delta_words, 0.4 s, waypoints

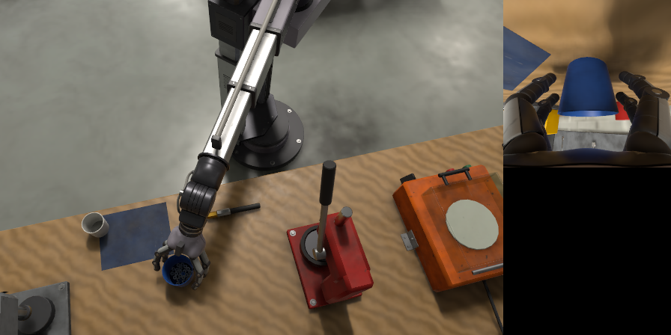R -167 1034 182, -25 80 -54, 91 0 -42, 93, tips 18 -54 146, 18 56 147, -18 56 147, -18 -56 147. Camera 1069, 2 90 43, 100 -3 0

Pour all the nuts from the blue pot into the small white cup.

R close 12t500504500i500491500m500491500r500509500
